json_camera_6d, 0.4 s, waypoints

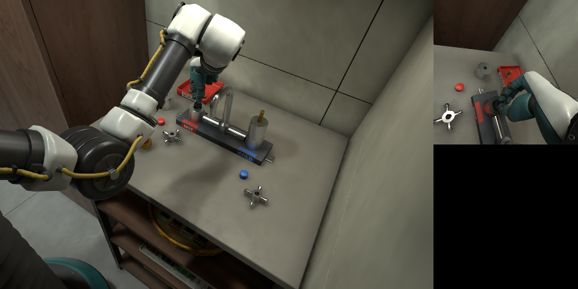R -49 -129 700, -11 71 70, -24 -70 67, 3, tips 15 37 124, 23 54 125, 6 57 126, -10 43 57, -22 42 51. Base. Camera 500, 11 -71 -70
{"arm": {"position": [-0.049, -0.129, 0.700], "rotation": [-0.964, 0.099, -0.247, -0.244, -0.699, 0.673], "gripper": 0.003, "thumb": [0.015, 0.037, 0.124], "index": [0.023, 0.054, 0.125], "middle": [0.006, 0.057, 0.126], "ring": [-0.010, 0.043, 0.057], "little": [-0.022, 0.042, 0.051]}, "base": [0.000, 0.000, 0.000]}

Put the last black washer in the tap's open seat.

{"arm": {"position": [-0.051, -0.121, 0.707], "rotation": [-0.964, 0.099, -0.246, -0.244, -0.698, 0.673], "gripper": 0.001, "thumb": [0.015, 0.044, 0.122], "index": [0.023, 0.052, 0.125], "middle": [0.006, 0.051, 0.123], "ring": [-0.011, 0.043, 0.057], "little": [-0.021, 0.041, 0.052]}, "base": [0.000, 0.000, 0.000]}
